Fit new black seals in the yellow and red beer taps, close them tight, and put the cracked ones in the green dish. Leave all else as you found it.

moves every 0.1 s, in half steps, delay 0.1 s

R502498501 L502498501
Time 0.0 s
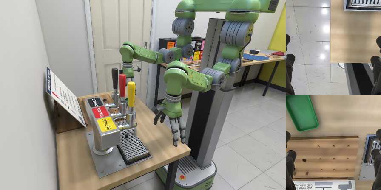C527 R481610488500600500546500411126t518426647i518574647m482574647r482426647e544563529 L533610385500600500454500589126t518574647i518426647m482426647r482574647e589567434

R502494501 L502494501
R502480501e498482499 L502480501e498482499
R502462501e498466499 L503462502e498464499
R502448501e498454499 L502448504e498452499
R503446502e498450499 L502446504e498450499
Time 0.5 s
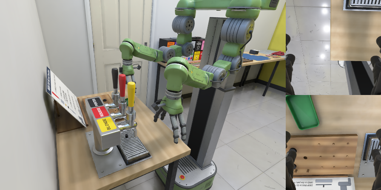C527 R481604488500600500546500411126t518426647i518574647m482574647r482426647e544559529 L533605385500600500454500589126t518574647i518426647m482426647r482574647e589563434

R502452504e498452499 L501450503e497452498
R501464503e498460499 L502462501e498460499
R501480503e498476499 Le498478499
L502494501
R502500501
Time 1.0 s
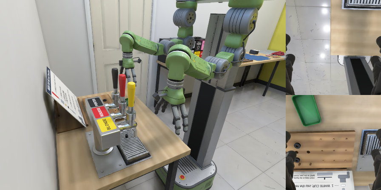C527 R481595488500600500546500411126t518426647i518574647m482574647r482426647e544549529 L533596385500600500454500589126t518574647i518426647m482426647r482574647e589553434

hold
hold
hold
Lt500488505i500507503m500507503r500493503
Lt500456511i500522508m500522508r500478508
Lt500426504i500545510m500545510r500455510
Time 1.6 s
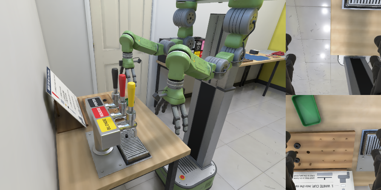C527 R481595488500600500546500411126t518426647i518574647m482574647r482426647e544549529 L533596385500600500454500589121t518566650i518430648m482430648r482570648e589553434

Lt500409484i500553506m500553506r500447506
Lt500431476i500539502m500539502r500461502
Li500520500r500480500
Lt500483489i500515499
Lt498491493i500525496m500508497r500491497
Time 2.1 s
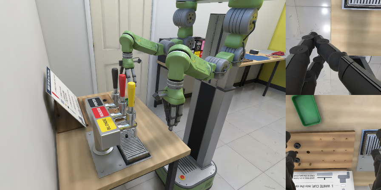C527 R481595488500600500546500411126t518426647i518574647m482574647r482426647e544549529 L533596385500600500454500589000t518476643i518466658m482484656r482517657e589553434

Lt494500498i500528486m500516487r500488488
Lt488512501i500524469m500507470r500489469
Lt486520502i500515456m500497460r500503458
Lt490518501i500512463m500495464r500504464
Lt496508499i500502476m500497482r500505479
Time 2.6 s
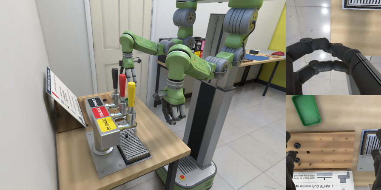C527 R481595488500600500546500411126t518426647i518574647m482574647r482426647e544549529 L533596385500600500454500589000t505493646i518489624m482493621r482507622e589553434

Lt497505499i500498492m500495497r500504496
Lt497503500m500497497r500502498
R502498501t500502500i500499500m500499500r500501500 Lt498502501i500500498r500501498
R492492495500508500500t500507500i500493500m500493500r500507500 L503494499497512501500m500500497
R478482483500520500500t500512500i500488500m500488500r500512500 L507486497494526501500
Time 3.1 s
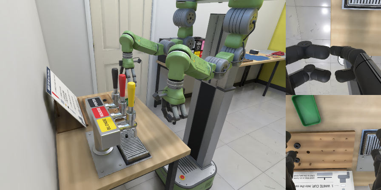C527 R480595488500600500546500411126t518428647i518573647m482573647r482427647e544549529 L533596385500600500454500589000t500501646i518488609m482489608r482511609e589553434

R464466471500538500500t500511500i500489500m500489500r500511500 L512476493489546502500
R458452463500552500500t500508499i500490499m500490499r500510499 L515468491484562502500t500499500i500501499
R455434456499572502500t500506500i500489500m500489500r500511500 L519462489481574500500e517504514
R457420453499590502500t500505500i500489500m500489500r500511500 L519458489479582499500t500500501e521500516
R462408452499602502500t500506500i500488500m500488500r500512500e447430456 L521456490477588499500e519510515
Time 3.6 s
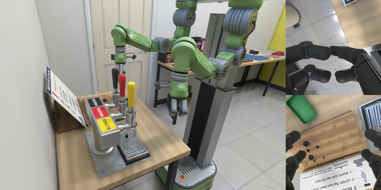C527 R470584478500600500501500400095t518443647i518554647m482554647r482446647e534543521 L536588382496599488503512599000t500499646i518489608m482489608r482511608e592555437

R471404450499606502500t500507500i500489500m500489500r500511500e456412457 L520456491475588498500e518526512
R478404450499606502500t500508500i500489500m500489500r500511500 L519458493472586496500
R486410452499602502500t500508500i500488500m500488500r500512500 L517460497471584497500
R491422456499590502500t500509500i500489500m500489500r500511500e472442463 L516462498471582497500e510516507
R496432462497578501500t500509500i500495500m500495500r500505500 L516464501468580498500
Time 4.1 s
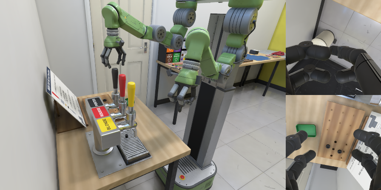C527 R463561465500600500421500438067t518454647i518537647m482537647r482463647e522525510 L539577380482594472569532564000t500500647i518489608m482489608r482511608e597560441

R498444470497564501500t500509500i500496500m500496500r500504500 L516468505465578499500
R501454477500550500500t500504500i500497499m500497499r500503499 L513470509462576499500
R501466484500536500500t500512498i500479495m500479495r500521495 L512470510460578500500
R502478489499524502500t500503500i500499500m500499500r500501500 L510472511457580500500
R502490497499512502500t500504500i500497500m500497500r500503500 L506478513452580500500
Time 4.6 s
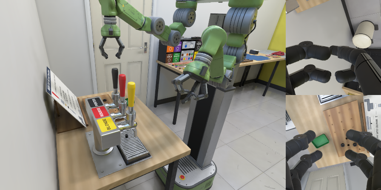C527 R463549458501600500402501481038t518469646i518523645m482523645r482477645e519514504 L542569380459583463591541493000t500500647i518489608m482489608r482511608e604569445

R502494501t500500501i500509502m500509502r500491502 L502482516451578502500
L495490516450576503500
L488496514448576507500
L481506511445574512500
L475514510444572516500
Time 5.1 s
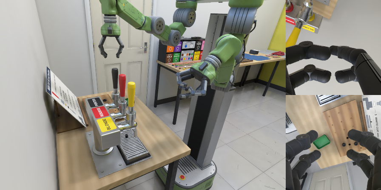C527 R463548457500600500401500485045t518469647i518530647m482530647r482470647e519513503 L540566384431565467559524423000t500500647i518489608m482489608r482511608e612577451

L469528511443568522500
L467538514438564529500
L469548515440552533500
L471552515445540536500
L480548513456524531500
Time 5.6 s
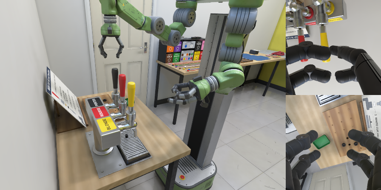C527 R463548457500600500401500484045t518469647i518531647m482531647r482469647e519513503 L531574387407534486509484402000t500500647i518489608m482489608r482511608e617584460

L488538511466512526500
L495522508480506516500
L499508504491502506500
hold
hold
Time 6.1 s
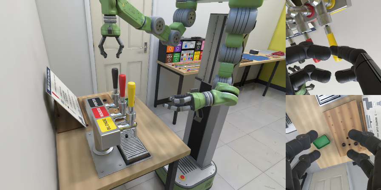C527 R463548457500600500401500484045t518469647i518531647m482531647r482469647e519513503 L528581388402516489504466406000t500500647i518489608m482489608r482511608e619585465

L501498503
hold
R502498504
R504498505 L501496506
R504498505
L502498504
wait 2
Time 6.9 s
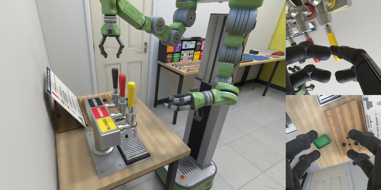C527 R463548458500600500401500484045t518469647i518531647m482531647r482469647e519513503 L528580389402516489504466406000t500500647i518489608m482489608r482511608e619585465

B500502503
B502508514
B505517531
B508526549
B509533561
B509536566
